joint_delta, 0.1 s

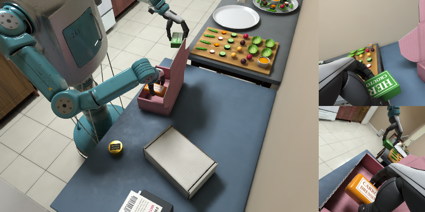R joints 50 20 -45 88 68 -79 -41, 480 -46 92, 0 0 -100, 7 100 0, 47, tips 15 15 124, 21 77 125, 4 78 125. L joints 11 55 -14 128 33 -64 62, 466 278 136, 17 -32 -93, -97 -23 -10, 50, tips 15 -15 124, 21 -79 125, 4 -80 125. Torso joints 325. Base. Camera 763 -639 790, -26 57 -78, 93 36 -5

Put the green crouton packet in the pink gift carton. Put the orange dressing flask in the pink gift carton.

R473490491452490544451485t501512498i500491499m500496499 L563439429501473463478485t501488498i500508499m500504499 B500500500
